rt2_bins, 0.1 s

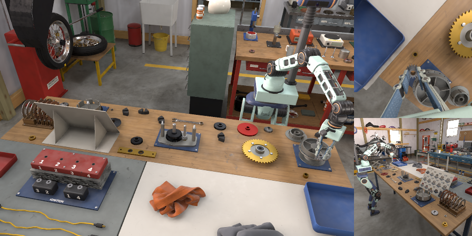R 636 193 157, 0 -1 -100, -53 -85 1, 24. Base. Camera 1815 -374 1111, -81 -13 -58, -18 98 3

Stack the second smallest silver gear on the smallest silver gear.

0 118 113 136 129 129 126 252 128 128 128
